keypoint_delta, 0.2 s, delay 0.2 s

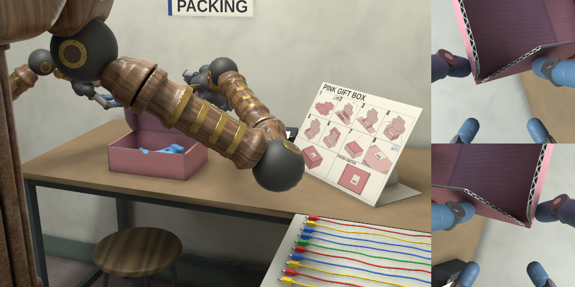R -36 375 1612, -19 42 89, 57 -69 45, 97, tips 0 -58 179, 59 3 178, 0 58 179, -58 0 179. L -335 374 1712, 69 43 59, 17 69 -70, 98, tips 0 59 180, 60 -2 178, 0 -59 179, -59 0 179. Base. Camera 626, 0 32 95, 100 1 0

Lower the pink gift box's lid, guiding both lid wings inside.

R516530490459488481439474501t500498500i498492501m500500500r500500500 L481529502523486461549472464t500501499i497503501m500500500r500500500 B500500500
